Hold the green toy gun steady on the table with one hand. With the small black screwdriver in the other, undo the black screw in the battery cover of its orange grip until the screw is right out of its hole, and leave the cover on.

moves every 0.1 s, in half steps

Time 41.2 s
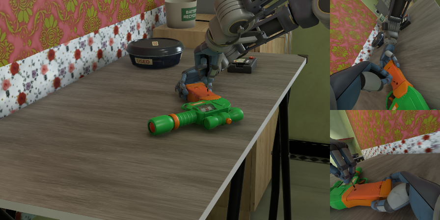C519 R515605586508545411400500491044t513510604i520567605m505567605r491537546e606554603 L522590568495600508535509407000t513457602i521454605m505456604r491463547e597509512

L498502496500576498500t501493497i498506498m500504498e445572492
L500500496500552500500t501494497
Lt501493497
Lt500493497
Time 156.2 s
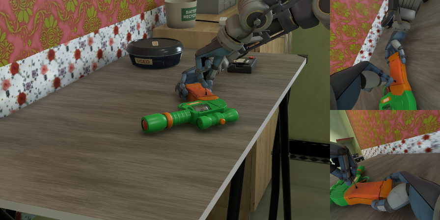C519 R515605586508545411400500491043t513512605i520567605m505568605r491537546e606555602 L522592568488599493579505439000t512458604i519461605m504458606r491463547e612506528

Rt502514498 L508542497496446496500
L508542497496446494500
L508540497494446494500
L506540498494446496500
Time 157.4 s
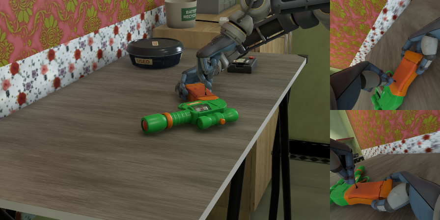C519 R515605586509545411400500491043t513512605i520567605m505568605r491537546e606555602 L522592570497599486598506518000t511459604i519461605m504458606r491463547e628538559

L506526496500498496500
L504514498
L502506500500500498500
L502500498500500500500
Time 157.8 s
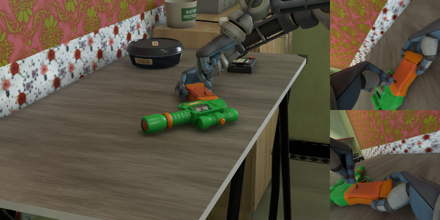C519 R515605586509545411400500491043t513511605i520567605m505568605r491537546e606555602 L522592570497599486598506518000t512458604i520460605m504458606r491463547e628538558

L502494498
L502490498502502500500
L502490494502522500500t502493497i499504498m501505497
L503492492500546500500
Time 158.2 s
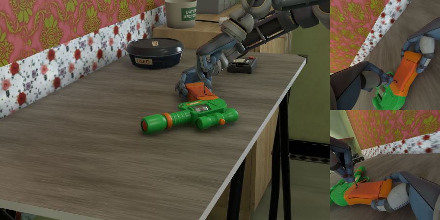C519 R515604586509545411400500490043t514511605i520567605m506567605r491537546e606554602 L522591569496599487600505506000t512458604i520460605m504457606r491463547e628534557

L503496490500562500500
L501500492500570500500
L499500492500570500500t501492497
L502498494500566500500t501491497m500507497
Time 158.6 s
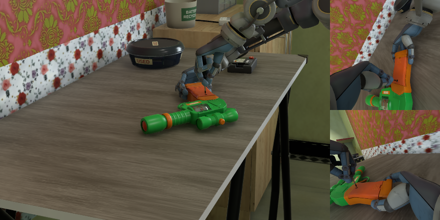C519 R515604586508545411400500491043t514511605i520567605m506567605r491537546e606554603 L522591568490599490590505457000t512458604i520460605m505457606r491463547e621513542

L502496496500564500500t502490496i498504498m500507496
L500496498500568500500t502489496m500508496e422468385
L500498498502574500500
L498498498502578498500
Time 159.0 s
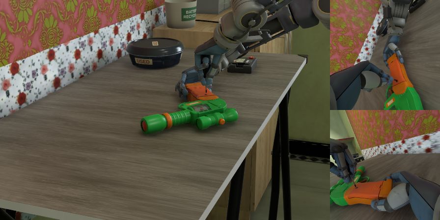C519 R515605586508545411400500491043t514511605i520567605m506567605r491537546e606554603 L521590567486599497556505418000t513458604i521460605m506457606r491463547e605504517

Rt500515498i500494500m499492498 L496496496502578498500
L498502496500574500500e443540458
L498502496500562500500
L500500500502548498500
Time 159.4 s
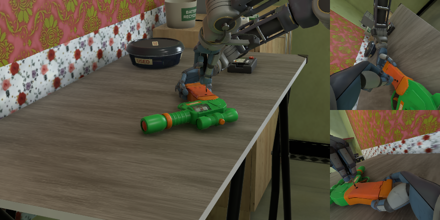C519 R515604586508545411400500491043t513511605i520567605m505567605r491537546e606554603 L520590567486599504509505401000t513458604i521460605m506457606r491463547e593511506

L500500498502532498500t501493497i498503499m499507496
L502500498500516500500
L502500498500506500500
hold
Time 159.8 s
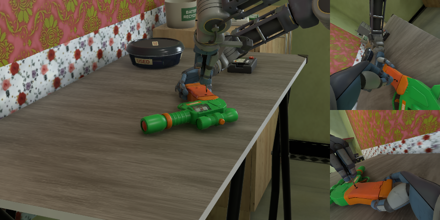C519 R515605586509545411400500491043t513511605i520567605m505567605r491537546e606554602 L520590567487599506497506400000t512457603i520460605m505456606r491463547e590515505

Li499502499
hold
hold
L502502498498500504500
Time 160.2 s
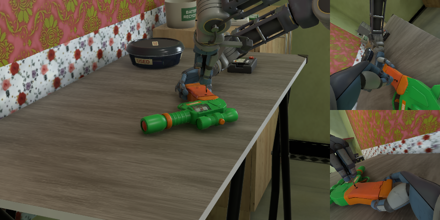C519 R515605586509545411400500491043t513511605i520567605m505567605r491537546e606554603 L520591567487599506498506400000t512458604i520459605m505456606r491463547e590515505

L502504496499500508500
L500504498
L500504498500500502500
L502506498
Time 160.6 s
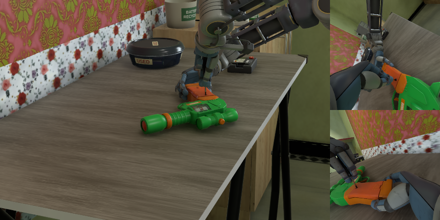C519 R515605586509545411400500491043t513511605i520567605m505567605r491537546e606554603 L520592567484599505497505400000t512458604i520459605m505456606r491463547e590515504

L502506498
Rt500515497 Lt501492498i498503499
Lt501491497m499508496
Lt501490496i498504498m499509496
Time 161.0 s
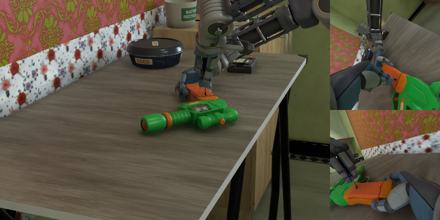C519 R515605586508545411400500491043t513511604i520567605m505567605r491537546e606554603 L520592567484598506497505400000t512457604i520459605m505456606r491463547e590515504

Lt502489496
hold
L504510498t502490496i499503499
L504516498498500498500
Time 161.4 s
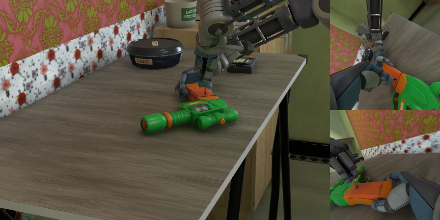C519 R515605586508545411400500491043t513511604i520567605m505567605r491537546e606554603 L520592567483598506498506400000t512456603i520459605m504456606r491463547e590515504

L504524496
L506532496496498498500
L510536495496480496500i498505498m500508496
L512538495494460496500
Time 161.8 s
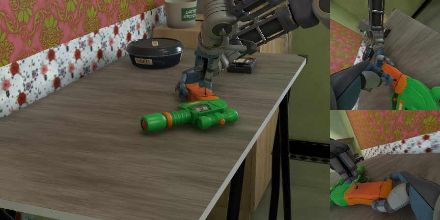C519 R515605586508545411400500491043t512511604i520567605m505567605r491537546e606554603 L520592567483599504508506400000t512457604i520460605m504457606r491463547e591513504

L512540495494452496500
L512540495496450496500
L510538495496448496500
L512540497494448496500
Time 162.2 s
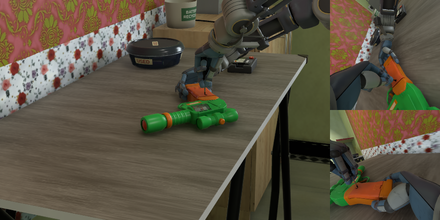C519 R515605586508545411400500491043t513511604i520567605m505567605r491537546e606555602 L521592567483599498545506411000t512457604i520460605m504457606r491463547e598507509

L512540497494448496500
L512540497494450496500
L510538497496466496500
hold
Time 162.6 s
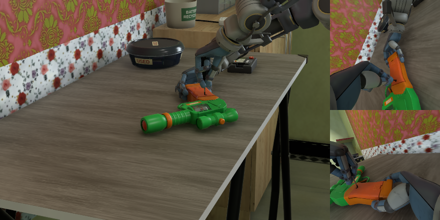C519 R515605586508545411400500491043t513511604i520567605m505567605r491537546e606555602 L521592568484598493568506427000t512457604i520460605m504457606r491463547e607505520

hold
hold
L508526495
L508514497498500496500
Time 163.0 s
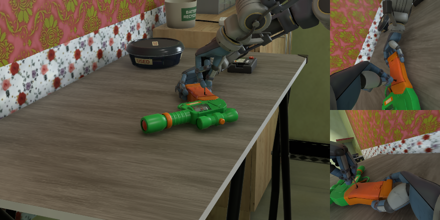C519 R515605586508545411400500491043t513511604i520567605m505567605r491537546e606555602 L521592568484599493568505427000t512457604i520460605m504457606r491463547e607505521

L506506500
L504500500i498505498
L502494500500500500500
L502490498
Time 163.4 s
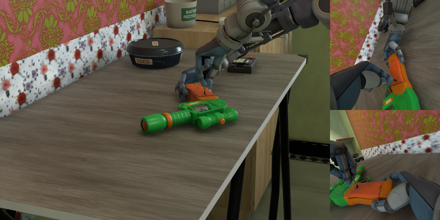C519 R515605586508545411400500491043t513511604i520567605m505567605r491537546e606554603 L522591568485599493569505427000t512457604i520459605m504457606r491463547e608504521

L500490496500510500500t502494498i499504499m501505498e495498492
L498494496500522500500e480502475
Rt501515498i499494499m501493498 L498496494500532500500
L498496494500538500500i498505498m500505497
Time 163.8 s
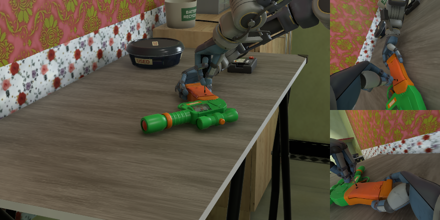C519 R515605586508545411400500491043t513511604i520567605m505567605r491537546e606554603 L521590567484599495554505416000t513458604i521459605m505457606r491463547e604504516

L498496496500540500500
L498498498500542500500
Rt501517498m500492499 L500498498500542500500
Rt501517497 L500498496500540500500
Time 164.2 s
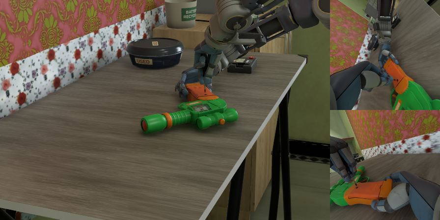C519 R515605586508545411400500491043t513511604i520567605m505567605r491537546e606554603 L520590567483599500525505403000t512458604i521459605m505458606r491463547e597507508

Ri499493499m500492498 L500500496500538500500
Ri499493500 L498500498502534500500
L500498500502526500500
L500498500500520500500
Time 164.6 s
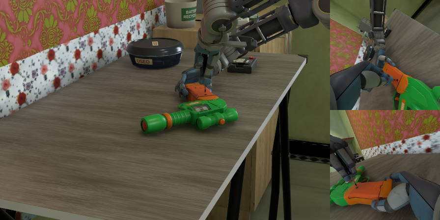C519 R515605586509545411400500491043t513511604i520567605m505567605r491537546e606554603 L520590567484599505502505400000t512458604i521459605m505458606r491463547e592512505

L502498500500512500500
Rt501515498 L502498498500506500500
hold
Ri499494500m500493499
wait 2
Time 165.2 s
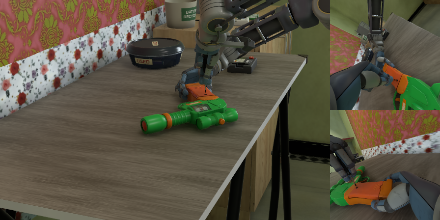C519 R515605586509545411400500491043t513511604i519567606m505567605r491537546e606554603 L520590567484599505497505400000t512458604i521459605m505458606r491463547e591514505

L502500500500472498500
L504502500500442496500
L508498501500432496500
L506498500500436498500
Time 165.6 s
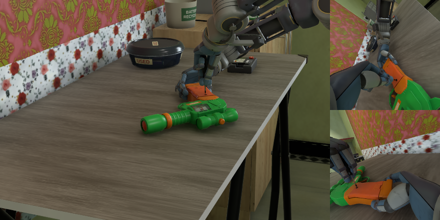C519 R515605586509545411400500491043t513511604i519567606m505567605r491537546e606554603 L520591567486599500532504405000t512458604i521459605m505458606r491463547e597508508

L504502500500460502500t501492497
L504506500t501493497m500504498
Rt500514498 L502510498
L502512498498500498500
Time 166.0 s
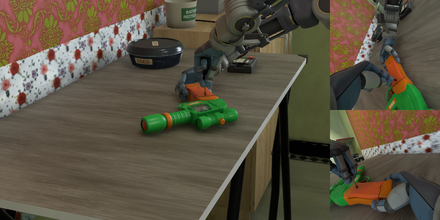C519 R515605586509545411400500491043t513511604i519567606m505567605r491537546e606554602 L521592567485599497548505412000t512458604i520459605m505457606r491463547e600506511

L504510498498500498500t501492497m500505498
Lt501491497i498505498m500506497
Lt502490497
Lt502489496
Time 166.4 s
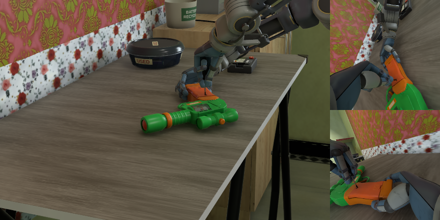C519 R515605586508545411400500491043t513511604i519567606m505567605r491537546e606554603 L521592567485599497548505413000t512458604i520460605m505458606r491463547e600506512

Lt501492497i498504498m500505498
Lt500497499i499501499m500502499
Lt500501500i500499500m500499500
Lt500503500i500497501m500497500
Lt500505500i500495501m500494500
Lt500513500i500487501m500488499r500501504
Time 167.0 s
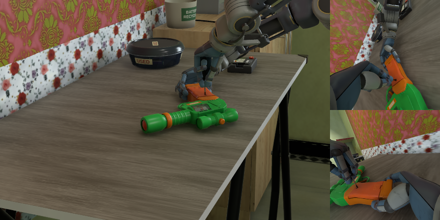C519 R515605586508545411400500491043t513511604i519567606m505567605r491537546e606554603 L521592567485599497548505413000t512458603i520458605m504455606r491463547e600506512

Lt501514501i500486499m501487499
Li500484498m501489498r500501504
L502510498i500487498m501494499r500501504
Li499492499m501500500r500501504
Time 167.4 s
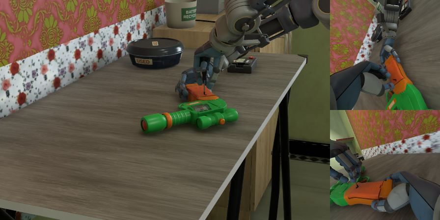C519 R515605586509545411400500491043t513511604i519567606m505567605r491537546e606554602 L521592567485599497548505413016t513471604i520444604m505442604r491465551e600506512

Li500502501m500504501r500501504
Li500506502
Li500507501
hold
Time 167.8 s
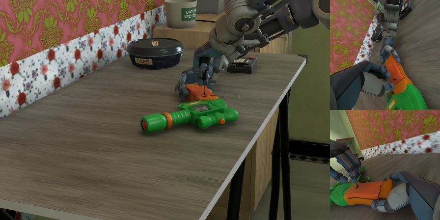C519 R515605586508545411400500491043t513511604i519567606m505567605r491537546e606554603 L521592567485599497548505413014t513472604i520446605m505446605r491466555e600506512

Li500503500
Li500503500
Li500503500
Li500503500
Ri500495499 Lt500504500i500498500m500496500
Li500497500
Lt500504500i500496499
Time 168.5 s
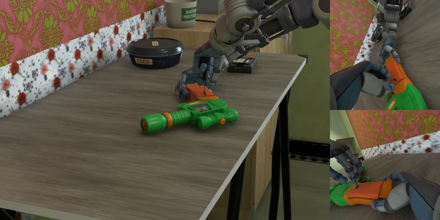C519 R515605586508545411400500491043t513511604i519567606m505567605r491537546e606554603 L521592567485599497548505413015t513474604i520448606m505445605r491466555e600506512

hold
Lt500506500i500493500m500494500
Lt500508500i500492500m500493500
Rt501515498i500494500 Lt500507500
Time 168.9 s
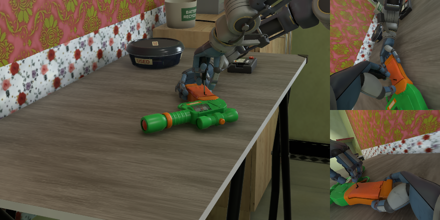C519 R515605586508545411400500491043t513511604i520567605m505567605r491537546e606554603 L521592567485599497548505413028t513480604i520441605m505438605r491466555e600506512

Li500497500
hold
hold
hold
L504512502510502499500t500503500i500497500m500496500
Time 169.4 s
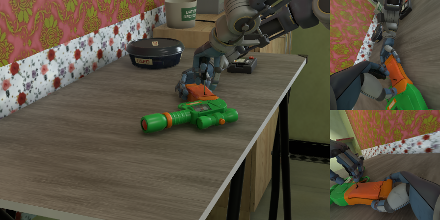C519 R515605586508545411400500491043t513511604i520567606m505567605r491537546e606554603 L521592568485599498548506412035t513484604i520438605m505435605r491466555e600506512

L502514506522504502500t500506500i500494500m500493500
L500514506528504504500t500507500i500493500e450520419
Rt501514498i500495499 L501514510530504504500t500506500
L501512510528504504500t500507500i500494500m500496500
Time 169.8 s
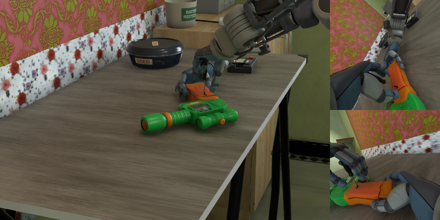C519 R515605586508545411400500491043t513511604i520567605m505567605r491537546e606554603 L520592571482596520546526415048t512491604i520431605m505429605r491466555e591509495

L503514508526502504500
L503512508524502502500t500505500i500494500m500496500
L498510502520502503500
L496508500516502503500t500502500
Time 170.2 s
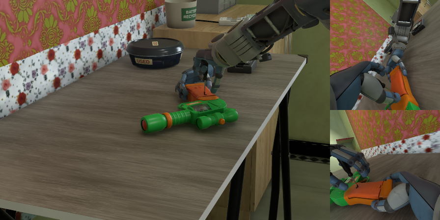C519 R515605586508545411400500491043t513511604i520567605m505567605r491537546e606554603 L521592573480591535544540420058t512496604i520425605m505425605r491466555e580524474

Rt501515498i499494500 L496508496
L498508498
hold
hold
Lt504498501i500497500m500499500
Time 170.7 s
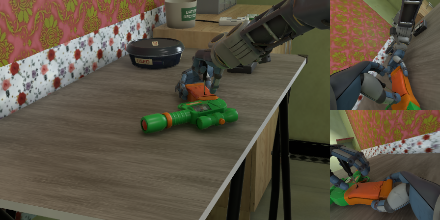C519 R515605586508545411400500491043t513511604i520567605m505567605r491537546e606554602 L520592573480591537543542420060t512497604i520424605m505425605r491466555e579528471

Lt525485500i500490498m500491501r500501506
Lt544463490i501471489m500474498r499495527
Lt544444474i502465482m499462492r496461545
Lt520434462i502470482m498461484r494418525
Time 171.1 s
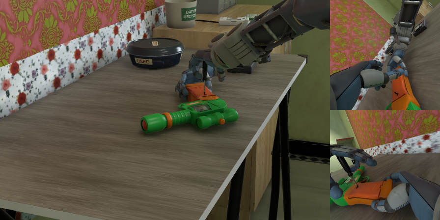C519 R515605586508545411400500491043t513511604i520567605m505567605r491537546e606554602 L520592573480591537543542420050t560457592i522394594m505394602r489451593e579528471

Lt495446465m498471482r494422505
Lt484467478i500492493r498449486
Lt486486492i500495495m500492493r500484489
Lt492495498r500493494
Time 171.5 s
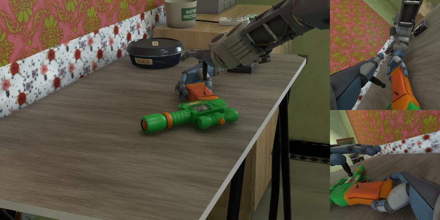C519 R515605586508545411400500491043t513511604i520567605m505567605r491537546e606554602 L520592573480591537543542420025t549414563i522382583m503371586r485384587e579528471

Rt501508499i500497500m500496499 Li500497497r500494494
Rt499500500i500499500m500499500 Lr500496496
Rt500498500i500502500m500502500 Lm500499499r500498498
Rt500496500i500504500m500504500 Lr500499499
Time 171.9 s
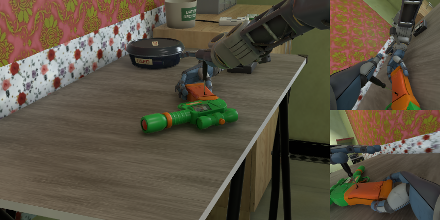C519 R515605586508545411400500491047t512509604i520568605m505568605r491537546e606554602 L520592573480591537543542420025t547413562i522379581m504370585r485379582e579528471

Rt500490500i500511500m500511500r500499502
Rt500490500i500511500m500512500r500498505 Lm500499499
Rt500493500i500508500m500508500r500498506
Ri500502500m500502500r500498506
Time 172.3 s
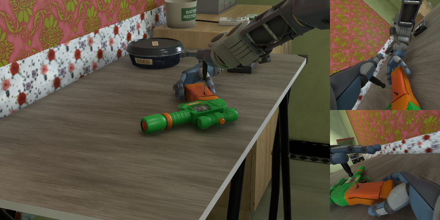C519 R515604586509545411400500491067t512500604i520579606m505580605r491534551e606554602 L520592573480591537543542420026t547413562i522379581m504370584r485378582e579528470

R500500500r500499504
Rr500500503
Rt500501500
Rr500500501
R500496498
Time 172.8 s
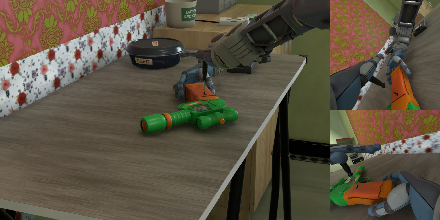C519 R515605586509545411400500491066t512500604i520579606m505579605r491534555e606555602 L520592573480591537543542420026t547413562i522379581m504370584r485378582e579528471

hold
R500494502
R500490506
R501482510
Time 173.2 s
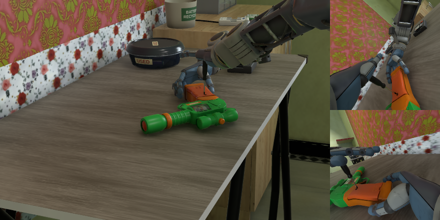C519 R515603587508545411400500491066t512500604i520579606m505579605r491534555e606555602 L520592573480591537543542420026t547413562i522379581m504370584r485378582e579528471

R501476514
R501470518498500500500
R502468522494502500500
R504466522488506501500
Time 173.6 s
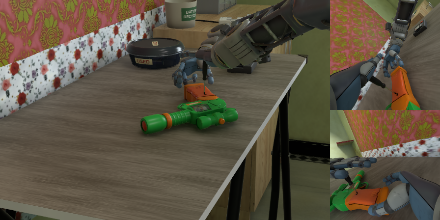C519 R515598591508544410400500491066t512500604i520579606m505579605r491534555e606555602 L520592573480591537543542420026t547413562i522379581m504370584r485378582e579528471

R507466518482510501500
R511468509480512499500t500512500i500490500m500488500
R512470501480512499500
R516474493480512501500t500512500i500490500m500488500
